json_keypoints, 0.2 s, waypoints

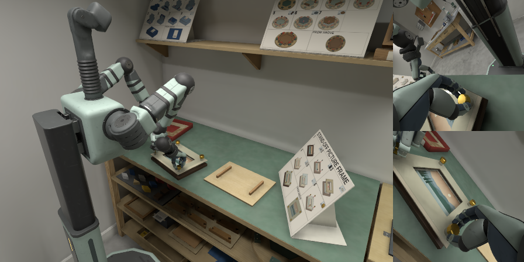R 362 -102 927, 0 1 -100, 100 9 0, 18, tips 12 24 104, 20 55 105, 5 54 105, -8 36 47. L 372 115 930, 0 0 -100, 46 89 1, 18, tips 14 -23 104, 20 -53 105, 5 -55 105, -8 -36 46. Base. Camera -276 -909 1617, 62 65 -43, 72 -69 -1
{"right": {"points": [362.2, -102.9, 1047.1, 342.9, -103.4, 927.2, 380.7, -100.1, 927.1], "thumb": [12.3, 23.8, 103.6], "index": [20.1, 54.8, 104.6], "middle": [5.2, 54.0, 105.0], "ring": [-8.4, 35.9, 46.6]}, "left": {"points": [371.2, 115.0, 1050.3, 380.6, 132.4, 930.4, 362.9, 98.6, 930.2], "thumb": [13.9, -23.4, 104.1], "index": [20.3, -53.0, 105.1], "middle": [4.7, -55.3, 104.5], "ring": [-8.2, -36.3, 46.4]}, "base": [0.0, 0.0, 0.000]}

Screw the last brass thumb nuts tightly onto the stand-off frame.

{"right": {"points": [363.1, -100.6, 1047.7, 352.2, -99.4, 927.6, 375.3, -101.9, 927.7], "thumb": [15.4, 40.0, 98.4], "index": [19.0, 48.5, 103.1], "middle": [5.4, 46.6, 102.1], "ring": [-8.4, 35.5, 46.8]}, "left": {"points": [372.5, 112.9, 1049.7, 379.7, 122.9, 929.8, 365.4, 104.8, 929.6], "thumb": [11.0, -39.1, 99.2], "index": [19.0, -46.1, 103.0], "middle": [5.7, -49.0, 102.5], "ring": [-8.2, -36.4, 46.3]}}
